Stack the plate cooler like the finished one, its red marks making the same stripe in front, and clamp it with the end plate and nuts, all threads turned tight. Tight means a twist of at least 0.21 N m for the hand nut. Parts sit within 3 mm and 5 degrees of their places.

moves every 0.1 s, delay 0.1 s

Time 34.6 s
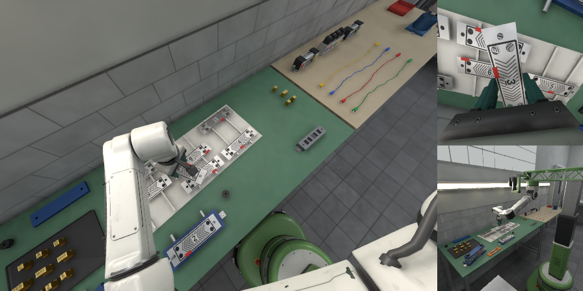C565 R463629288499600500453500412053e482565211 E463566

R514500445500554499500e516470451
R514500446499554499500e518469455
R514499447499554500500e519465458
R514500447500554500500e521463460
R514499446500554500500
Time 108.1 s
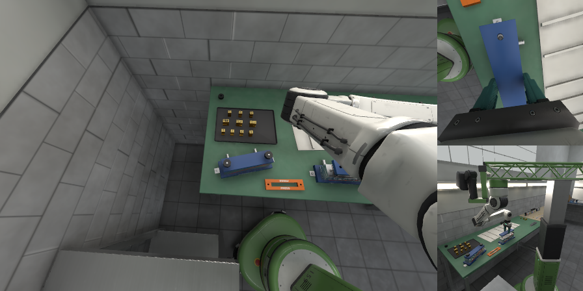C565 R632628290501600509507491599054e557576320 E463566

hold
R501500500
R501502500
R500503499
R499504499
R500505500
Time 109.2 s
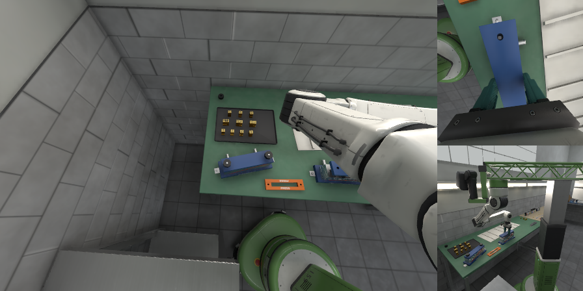C565 R632632290501600509507491599054e556577319 E463566

hold
R500501499
R501503499
R501504499
R500504500
R499505500
R500505500
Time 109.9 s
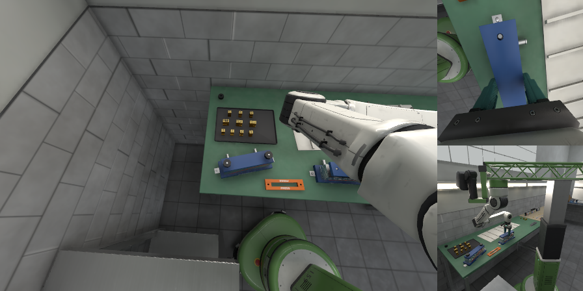C565 R633634290501600509507491599054e556578318 E463566

R500505500
R500503500
hold
hold
R500501499
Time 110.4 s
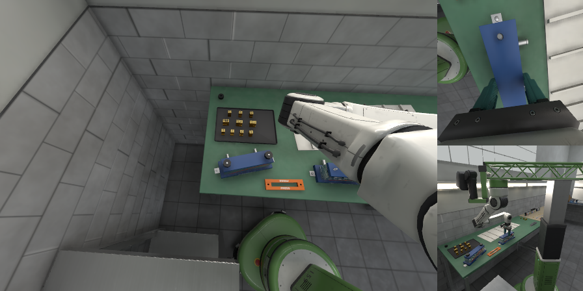C565 R633636290501600509507491599054e556579318 E463566

R500503499
R500504500
R500504500500500500512
hold
hold
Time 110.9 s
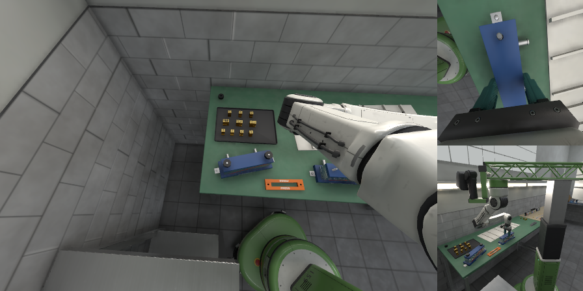C565 R633638290501600509507491599054e556580317 E463566

hold
hold
hold
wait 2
R500494500500500500486
R499487500
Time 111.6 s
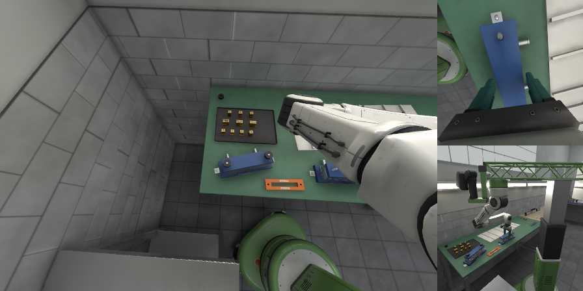C565 R633638290501600509507491599066e556580317 E463566

R496480503500499500500
R490478509500496500500
R480484517500493499500
R470492525500489498500e458492502
R460498532499486497500e445492497
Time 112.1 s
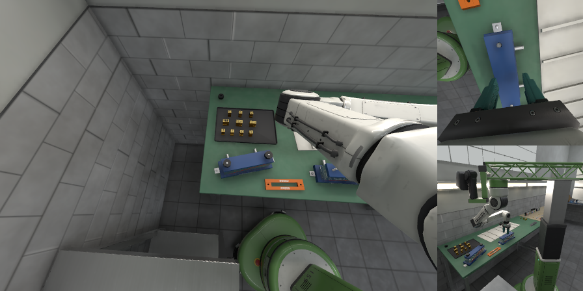C565 R628630293501600509501491600052e551577319 E463566

R455500537499485497500e439492492
R453500539499484497500e438492486
R453499539500483497500e442490482
R452500539500483497500e446489479
R453500539500484497500
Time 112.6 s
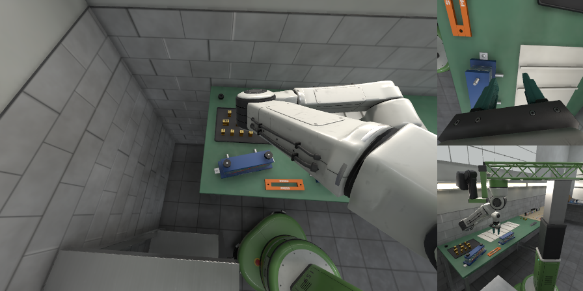C565 R605629312505600509473493596052e520573314 E463566

R453499539500484497500
R453499539501484497500
R452500539501483497500
R452500540501483497500
R453499540501484497500e476491480
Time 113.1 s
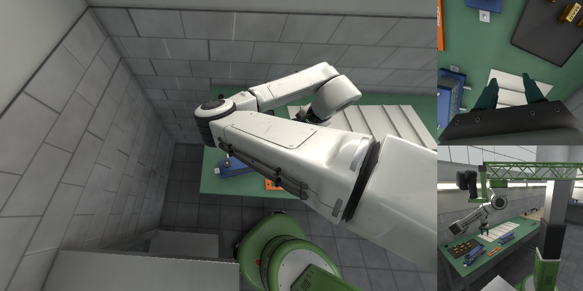C565 R580629333508599511446495584052e497568300 E463566

R453499540502484498500e480491483
R452500540502483498500e484494484
R452500539502483497500e488497486
R453499539502484497500e491497489
R453499540502484498500e494497493
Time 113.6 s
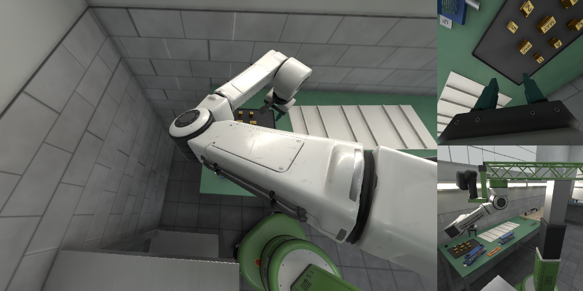C565 R555629354509598516423497563052e487565291 E463566

R452500540503483498500e496497497
R452500540503483498500
R452501539503484498500
R453503539503484498500
R453511540503483498500e507499511
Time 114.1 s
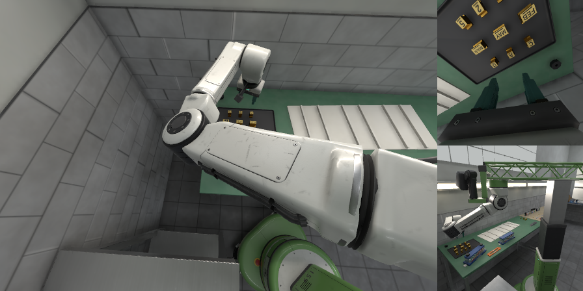C565 R530629375507597522407498538052e486564290 E463566

R453519539503484499500
R457524536503485500500
R463526530503487500500
R474521522503491500500
R484514514502495500500
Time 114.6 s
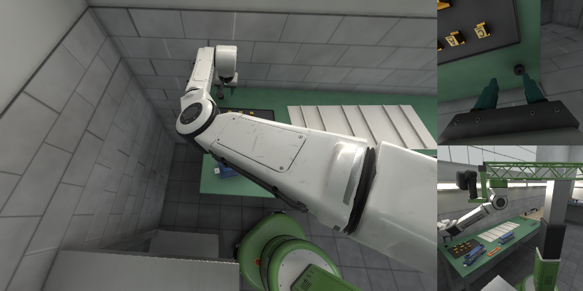C565 R506639394503596528401500511052e492565297 E463566

R494507507
R499502502
hold
hold
R501499500500499500500
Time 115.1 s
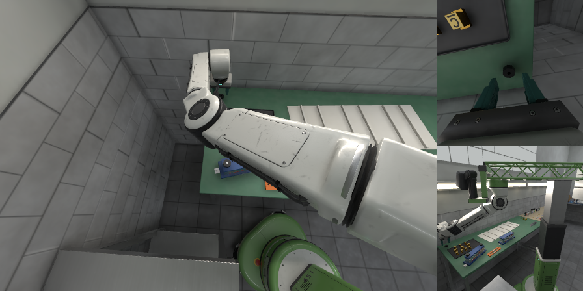C565 R502643397502596529400500506052e495566300 E463566

hold
hold
R500500500
R500501500500503500500
R500502501500507500500
R501506502500512500500
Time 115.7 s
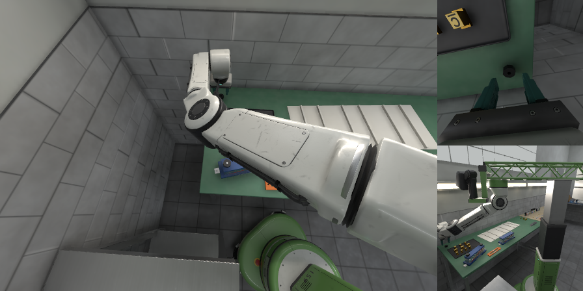C565 R502643397502596529400500507052e495566300 E463566

R502512502500518500500
R502517501500518500500
R501519501500513500500
R501518500500507500468
R500512500
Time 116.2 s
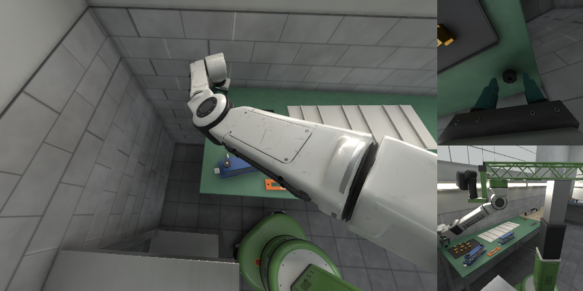C565 R503650398510596528405500532052e500568304 E463566

R500506500
hold
hold
R500500500
hold
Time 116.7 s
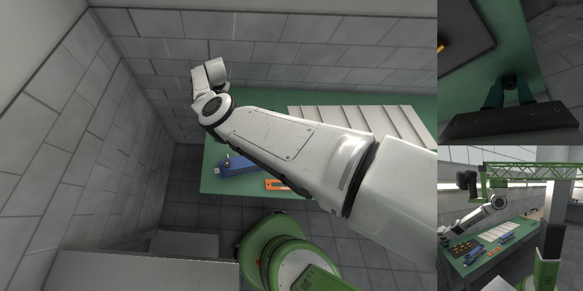C565 R503653398510596527406500534030e502569305 E463566

hold
R500493500
R501484500e489493496
R503470498e481489491
R507459495e477487487
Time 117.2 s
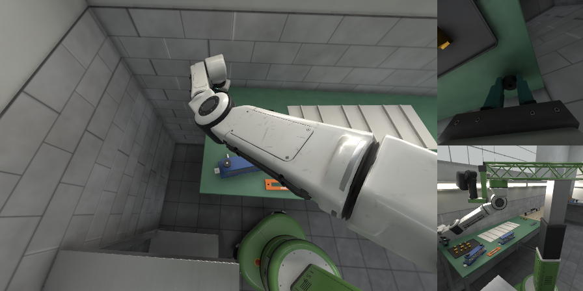C565 R503649398510596528406500534029e500568304 E463566

R517454487500499500500e475488482
R529455480500497500500e476490479
R540466472500496500500e481496479
R548478466499496499500e488502481
R552490463499496499500e494508484
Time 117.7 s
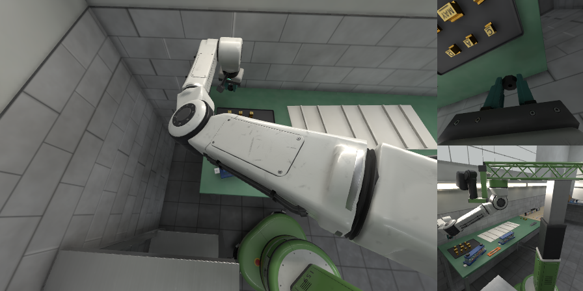C565 R517628389508595529405499530029e488563294 E463566

R553497463499495499500e499511488
R554500463499495500500e503513491
R553500463500495500500e506513495
R553500463500495500500
R552500464500495500500
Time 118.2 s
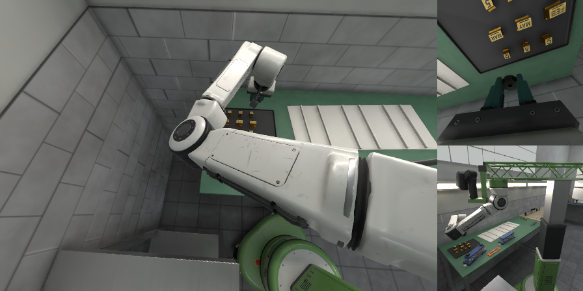C565 R544627369506595529402500521029e488568288 E463566

R553500464499495500500
R552500464499495500500e519515507
R552500464500496500500e521515509
R552500463500496500500e525517510
R552500463500495500500e531520512
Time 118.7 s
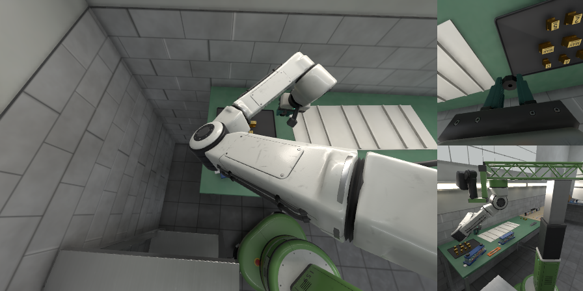C565 R571627350503595530401500513029e497577290 E463566

R552499464500495500500e535520513
R552500464499495500500e539520512
R552500463499495499500e543520511
R552500463500495500500e547520509
R552499464501496500500e551519507
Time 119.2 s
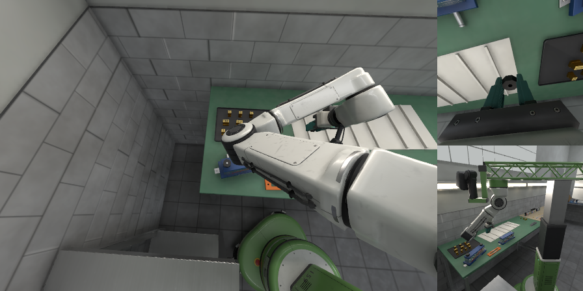C565 R599627331501596529400500504029e516587297 E463566

R552499464500496500500e554517504
R552500463500495500500e555515501
R552500463500495500500e557512499
R552500463500495499500e556499511
R552500463500496499500e556486523
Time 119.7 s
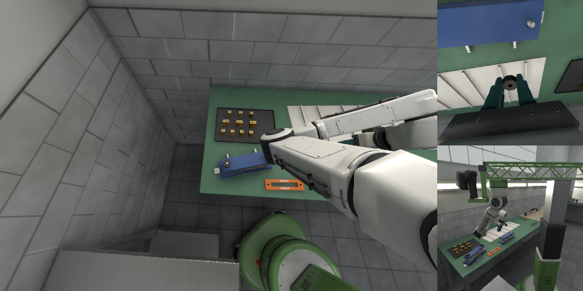C565 R626627312498596529400500495029e544596299 E463566

R551499465500496499500e559480523
R548499467500496499500e557483513
R541500471500497499500e550487504
R530500479500498500500e536488503
R519499488e523487505
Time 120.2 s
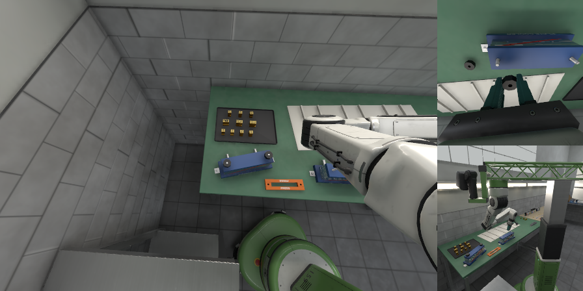C565 R650627295496595530401500487029e573588306 E463566

R509499494e511491505
Re503497503
hold
hold
R500500501500499500500
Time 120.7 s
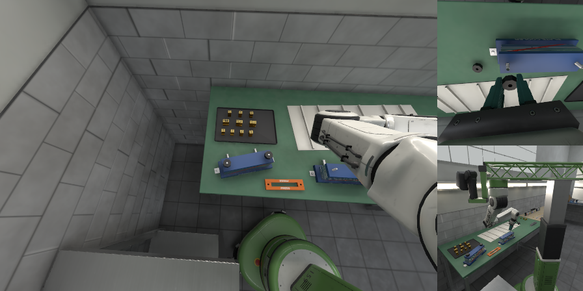C565 R653627293496596529401500487029e580585308 E463566

hold
R500500500
R500500498
R501501496e501498501
R501502495e502496502
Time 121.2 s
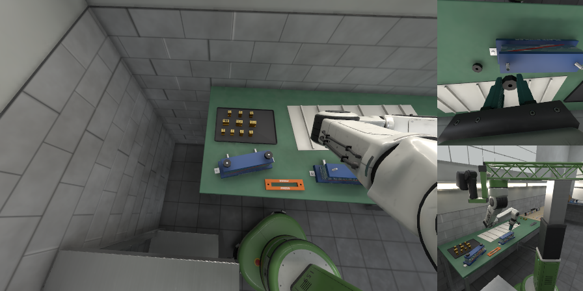C565 R653627292496596529401500486029e580585308 E463566

R501502495e503497502
R501502495e503498502
R501502494e503498502
R501502495e503497501
R500503497e501497502
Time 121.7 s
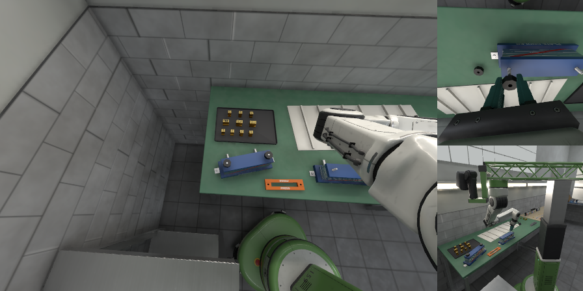C565 R654628290496596529401500486029e582583308 E463566

R500505499e500498502
R500506500e500498502
R500505499e500498502
R500505499e500497503
R500506500e500498503
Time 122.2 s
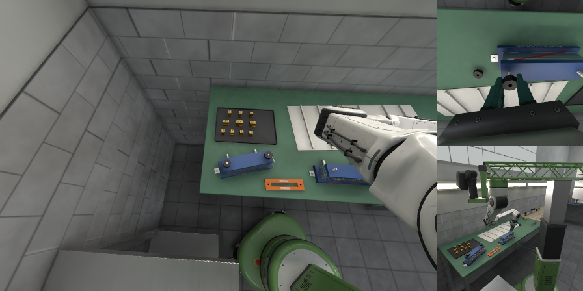C565 R654631289496595529401500486029e582582309 E463566

R500506500e500498502
R500505500
R500505500
R500505500
R500500500
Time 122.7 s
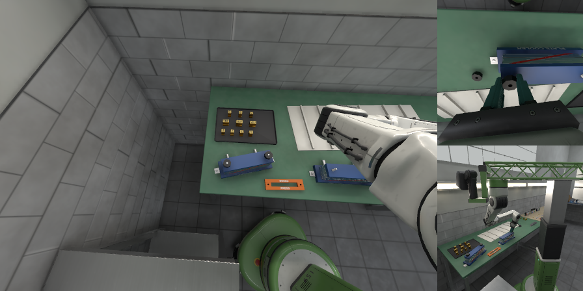C565 R654634289496596529401500486029e582582310 E463566

hold
hold
hold
hold
hold
R500500500500500500511
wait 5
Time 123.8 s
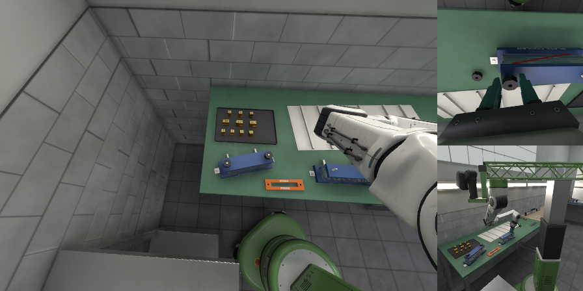C565 R654634289496596529401500486040e582582310 E463566

hold
R500500500497492499500e500497503
R499500499491480498500e500493507
R499500499488468496500e497491510
R500500499488460494500e491501503
R500501498488460492500
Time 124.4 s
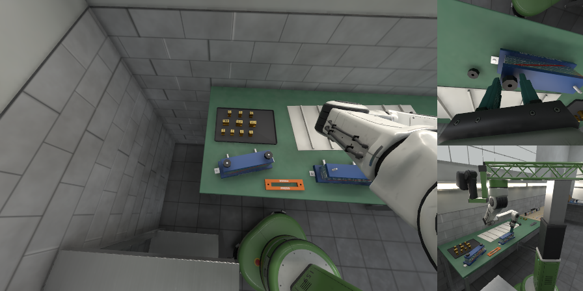C565 R654634289493598518408500461040e582579312 E463566

R500501498489464491480e477521487
R500500499493475493500
hold
R501500500499498499500
hold
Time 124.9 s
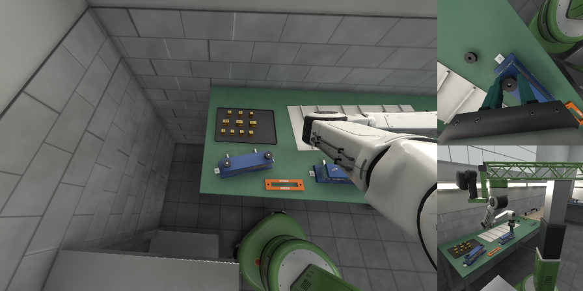C565 R654634289500600500440500420030e574586308 E463566

hold
hold
hold
R499500499500516500500
R499501499500533500500
R500501499500547500500e504482517
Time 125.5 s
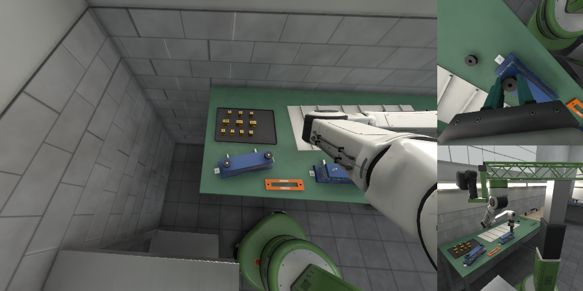C565 R654634289500600500429500430029e574586309 E463566

R500501499500554500500
R500501499500557500500e506477519
R500501499500557500500
R500501499500557500500e507477516
R500501499500557500500
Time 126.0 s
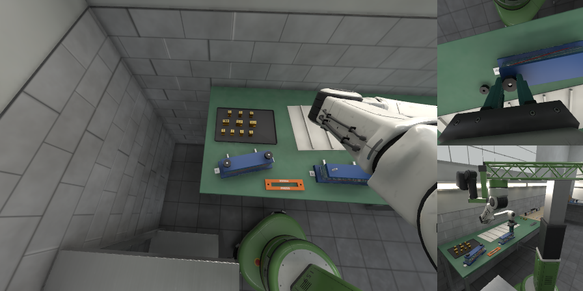C565 R654634289500600500402500519029e576575318 E463566

R500501499500557500500e507478512
R500501499500557500500
R500501499500557500500e508479510
R500501499500557500500
R500501499500557500500e509480508
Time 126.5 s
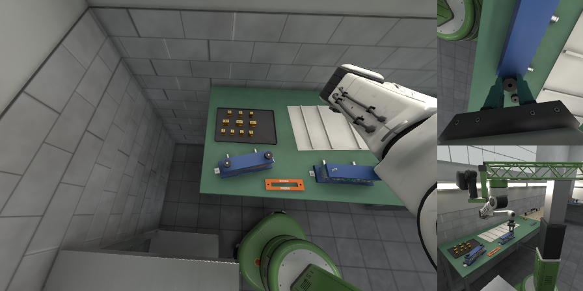C565 R654635289500600500466500594029e580564324 E463566

R500501499500557500500
R500501499500557500500
R500501499500557500500e510483504
R500501499500557500500
R500501499500557500500e508483504
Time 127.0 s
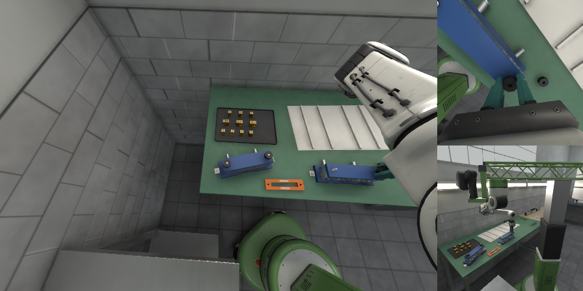C565 R654635289500600500563500578029e584554328 E463566

R500501499500557500500
R500501499500557500500e508485502
R500501499500557500500
R500501499500557500500e508487501
R500501499500557500500
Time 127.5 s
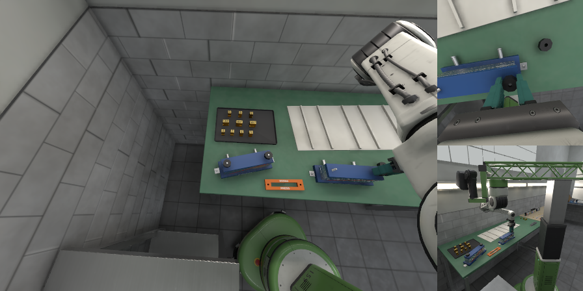C565 R654635289500600500599500486029e588546329 E463566

R500501499500557500500e507487501
R500501499500557500500
R500501499500556500500
R500501499500550500500e505491500
R500501499500541500511
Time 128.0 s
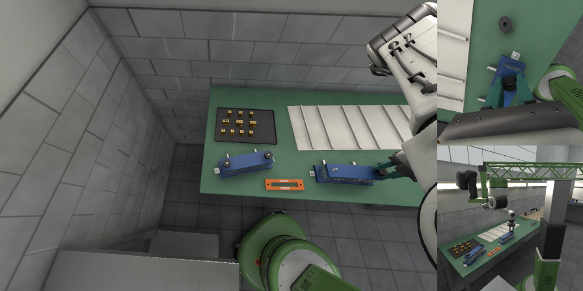C565 R654635289500600500541500409029e592540329 E463566

R499501499500525500500
hold
hold
hold
hold
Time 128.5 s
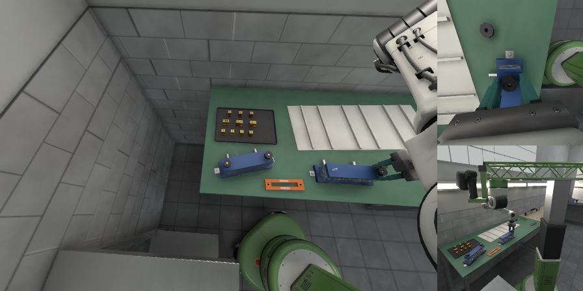C565 R654635288500600500512500401040e593538329 E463566

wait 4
R501500500
hold
hold
hold
R500500500500483500500
R500500500500465500500e497505500
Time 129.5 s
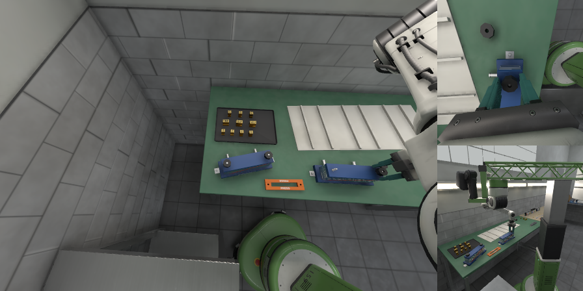C565 R654635288500600500512500401040e593538329 E463566

R500499500500450500500
R501499500500443500500e495509500
R500500500500440500500
R500500500500439500500e493511500
R500500499500439500500
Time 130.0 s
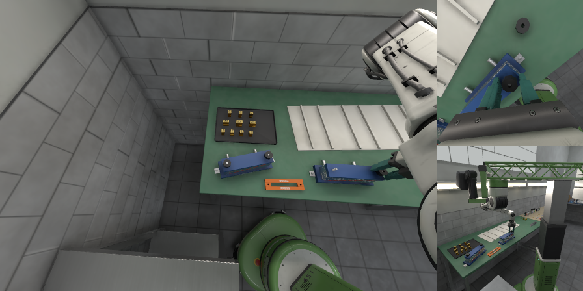C565 R654635288500600500583500445040e590543329 E463566

R500500500500439500500e493512499
R500500500500438500500
R500499500500438500500
R500500499500439500500e493515497
R500500500500439500500
